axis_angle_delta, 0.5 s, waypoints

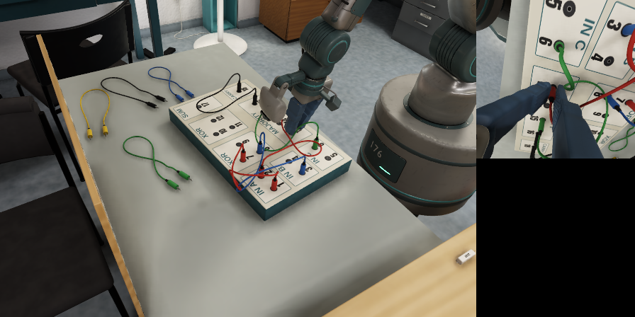R 420 -82 829, 7 -15 -99, 97 23 4, 10. Base. Camera 822 519 1402, -28 -66 -70, -93 37 3

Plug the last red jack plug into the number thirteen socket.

position: 0.0 0.0 -0.8; rotation: 0.95 0.30 0.00 0.5; gripper: 0.0
base: 0.0 0.0 0.0
